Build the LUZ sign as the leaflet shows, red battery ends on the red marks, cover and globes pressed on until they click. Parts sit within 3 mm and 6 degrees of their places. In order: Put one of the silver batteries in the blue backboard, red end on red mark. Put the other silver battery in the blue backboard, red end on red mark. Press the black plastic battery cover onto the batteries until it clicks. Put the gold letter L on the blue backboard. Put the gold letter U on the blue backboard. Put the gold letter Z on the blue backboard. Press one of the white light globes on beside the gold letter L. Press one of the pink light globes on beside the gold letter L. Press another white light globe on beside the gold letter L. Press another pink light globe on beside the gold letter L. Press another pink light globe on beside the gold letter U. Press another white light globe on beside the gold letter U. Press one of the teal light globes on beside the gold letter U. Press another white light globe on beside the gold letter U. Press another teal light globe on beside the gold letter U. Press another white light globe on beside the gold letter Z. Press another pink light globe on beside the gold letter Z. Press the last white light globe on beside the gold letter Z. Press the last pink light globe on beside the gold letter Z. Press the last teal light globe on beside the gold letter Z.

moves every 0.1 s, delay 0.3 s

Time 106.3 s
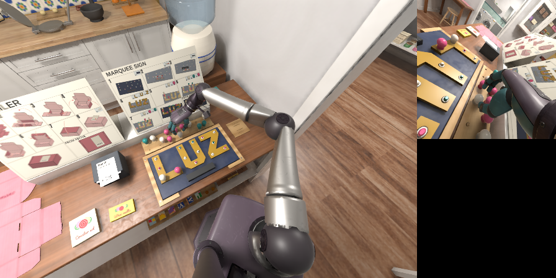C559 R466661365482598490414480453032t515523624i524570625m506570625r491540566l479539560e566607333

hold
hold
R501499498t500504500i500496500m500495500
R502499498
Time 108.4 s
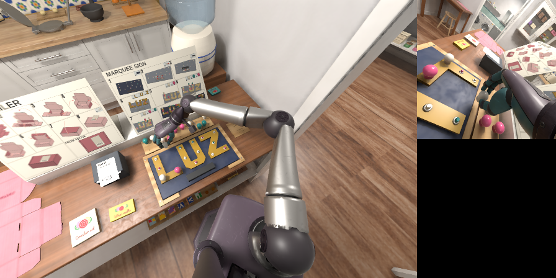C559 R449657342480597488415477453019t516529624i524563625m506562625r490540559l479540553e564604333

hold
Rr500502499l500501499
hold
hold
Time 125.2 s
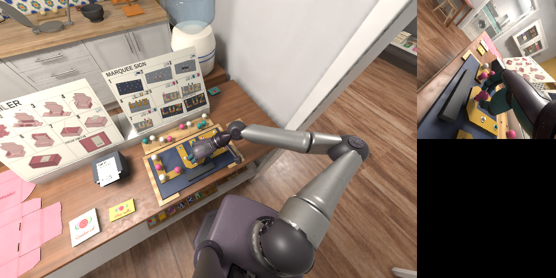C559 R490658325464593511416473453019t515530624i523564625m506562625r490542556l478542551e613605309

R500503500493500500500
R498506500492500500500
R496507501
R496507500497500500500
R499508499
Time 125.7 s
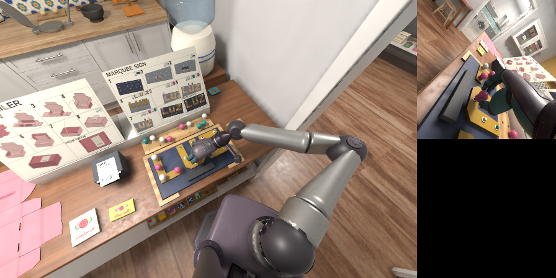C559 R489659325464593507416471454019t515529624i523564625m507562625r490543556l478542551e612605309

R501510499
R501514498
R501515499t502518494i499489496m499491496
R501514499t502520494i498487496m499490496
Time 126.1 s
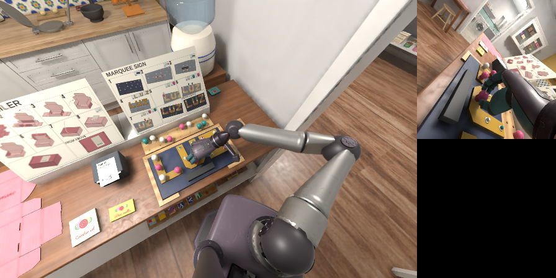C559 R489661325465593503416470455019t515529624i523564625m507562625r490543556l478542551e611608310

R501509499t503523492m499488495
R500502499t504524492i498486496
R500498499
R500496499
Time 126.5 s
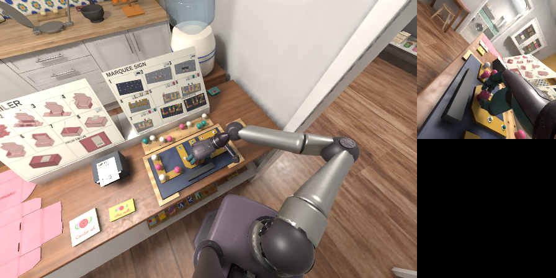C559 R488663325464593503416469455018t514531623i524565625m506564624r490543556l478542551e611610311

R500495499
hold
Rt502518494i498490497m500492497
Rt502520493i498489497m500491497
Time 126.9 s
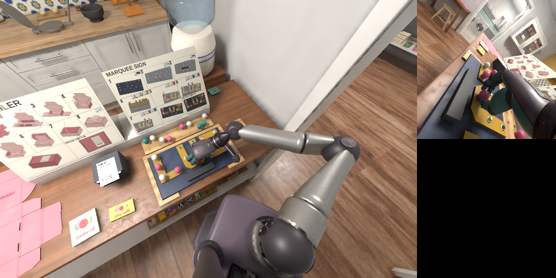C559 R489662325464593503416469455018t514531624i524565625m505563624r490543556l478542551e611609310

Rt502523491i498488496m500490496
Rt503526490i498487495m500489495
Rt502520494i498490497m500491497
R501499499t500507498i499497499m500497499
R501500499t500499500i500501500m500501500
Rt500497500i500504500m500503500
Rt500495500i500505500m500505500
Rt500494500i499506500m500507500r500500503l501498502
R501498499t500496500i499503500m500505500r500499504l501497503
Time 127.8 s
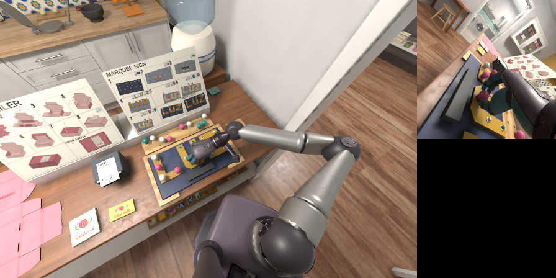C559 R489662325464593503416469455020t514529624i524565625m505563625r490543556l478542551e611609310

R501487505r500498507l500498506
R502475515t501500500m501500500r500499504l500500504
R505472535502500499500r500500504l500500503e496494504
R507478552r500500502l501500502
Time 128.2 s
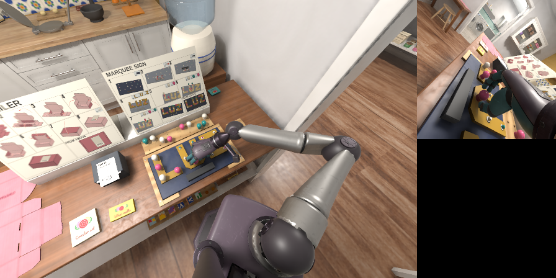C559 R489662325464593503416469455032t514523624i524571625m506570625r490542558l479540553e611609310

R509488565503500498500r500500502l500500502
R509494571503500498500r500500502l500500502
R510498573504500498500r500500502
R510498573504500498500
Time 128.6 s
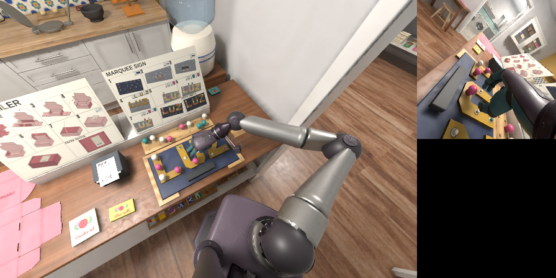C559 R490654334465594504416471455032t515523624i523571625m506570625r490541563l479539557e610606312

R510499572504500498500r500499501e469506522
R510499572504500498500e465507523
R510500572504500498500
R510501571504500498500
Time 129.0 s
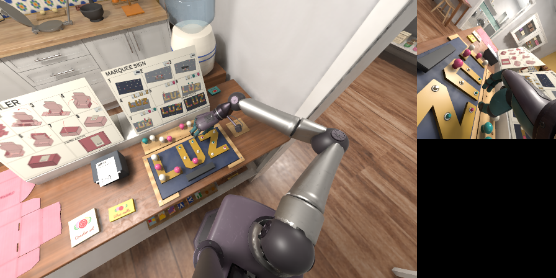C559 R493653358467594507415474454032t515523624i523571625m507570625r490541566l478539559e602607317

R509504562
R507507550503500499500
R505507531
hold
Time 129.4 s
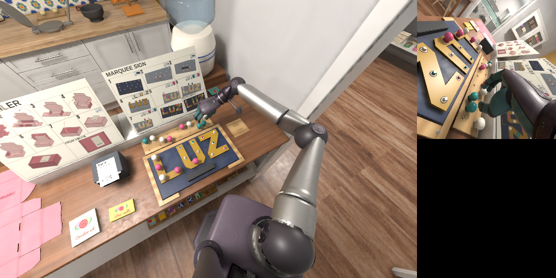C559 R496654382469594511415477453032t515523624i523571625m507570625r490540566l478539559e590609325

hold
hold
R500499499
hold
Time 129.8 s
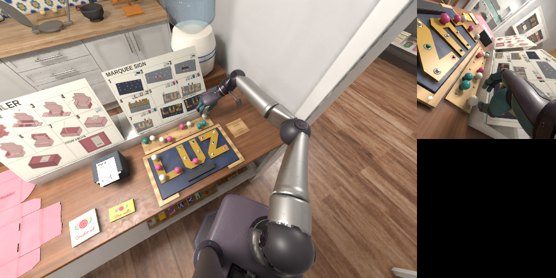C559 R498656395469594512415479452032t515523624i523571625m507570625r490540566l478539559e580610329

hold
R500511499
R499522499
R499529499
R499527499
R501517499
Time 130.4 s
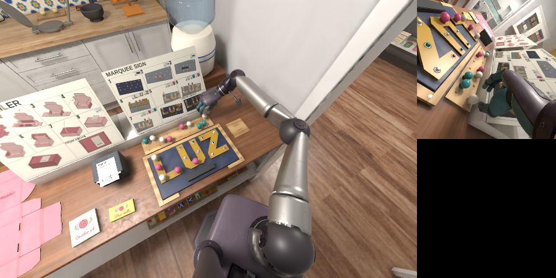C559 R498656396470594513415479452032t515523624i523571625m507570625r490540566l478539559e580610329

R501509499
hold
hold
hold
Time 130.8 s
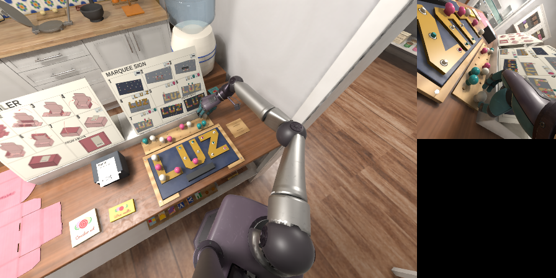C559 R498666396470594513415479452032t515523624i523571625m507570625r490540566l478539559e579615329

Rt500505500i500495500m500495500
hold
Ri500495500
Rt500504500i500495500m500495500
Rt500499500i500499500
